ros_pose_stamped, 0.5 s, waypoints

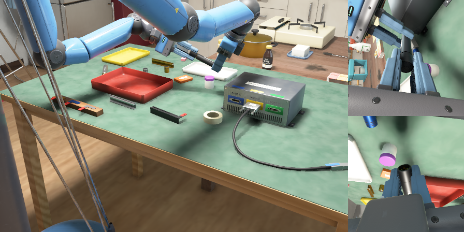R 635 36 105, -13 42 -90, -79 -59 -16, 19. L 578 102 141, 60 -69 -41, -41 17 -89, 19. Base. Camera -174 -927 541, 49 75 -45, 84 -55 0
right_pose: {position: {x: 0.6348, y: 0.0355, z: 0.1051}, orientation: {x: -0.878, y: 0.421, z: 0.154, w: 0.166}}
right_gripper: {position: 0.0189}
left_pose: {position: {x: 0.5778, y: 0.1016, z: 0.1407}, orientation: {x: -0.371, y: 0.753, z: -0.525, w: 0.139}}
left_gripper: {position: 0.0190}
base: {forward: 0.0000, left: 0.0000, turn_left: 0.000}

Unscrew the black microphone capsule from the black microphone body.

right_pose: {position: {x: 0.6346, y: 0.0350, z: 0.1057}, orientation: {x: -0.878, y: 0.421, z: 0.154, w: 0.167}}
right_gripper: {position: 0.0000}
left_pose: {position: {x: 0.5776, y: 0.1026, z: 0.1412}, orientation: {x: -0.726, y: 0.419, z: -0.516, w: -0.176}}
left_gripper: {position: 0.0000}
base: {forward: 0.0002, left: 0.0005, turn_left: 0.000}
